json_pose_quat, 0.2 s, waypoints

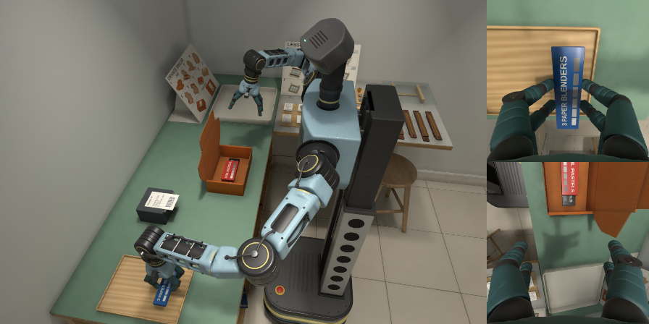R 362 -293 252, 17 0 -98, 98 0 17, 112, tips 19 -66 131, 19 66 131, -19 66 131, -19 -66 131. L 490 436 72, 0 1 -100, -100 0 0, 35, tips 19 25 131, 19 -26 131, -19 -25 131, -19 25 131. Base. Camera 139 855 1027, 15 -71 -68, -98 -18 -3
{"right": {"position": [0.362, -0.293, 0.252], "rotation": [0.062, 0.705, 0.704, 0.062], "gripper": 0.112, "thumb": [0.019, -0.066, 0.131], "index": [0.019, 0.066, 0.131], "middle": [-0.019, 0.066, 0.131], "ring": [-0.019, -0.066, 0.131]}, "left": {"position": [0.490, 0.436, 0.072], "rotation": [0.001, -0.708, 0.707, 0.003], "gripper": 0.035, "thumb": [0.019, 0.025, 0.131], "index": [0.019, -0.026, 0.131], "middle": [-0.019, -0.025, 0.131], "ring": [-0.019, 0.025, 0.131]}, "base": [0.000, 0.000, 0.000]}

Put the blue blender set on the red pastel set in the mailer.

{"right": {"rotation": [0.062, 0.705, 0.704, 0.063], "thumb": [0.019, -0.065, 0.131]}, "left": {"position": [0.486, 0.434, 0.118], "rotation": [0.000, -0.707, 0.707, 0.004], "gripper": 0.020, "thumb": [0.019, 0.017, 0.129], "index": [0.019, -0.012, 0.127], "middle": [-0.019, -0.011, 0.127], "ring": [-0.019, 0.011, 0.127]}}
